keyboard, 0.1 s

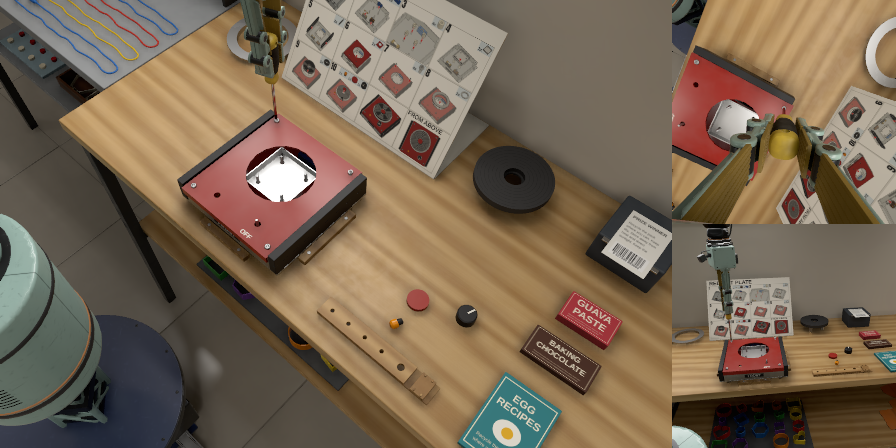R -118 725 822, 0 100 0, 38 0 93, 30. Base. Camera 947, 0 84 55, 100 0 0

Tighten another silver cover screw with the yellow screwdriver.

> d1 r1 q9 x10
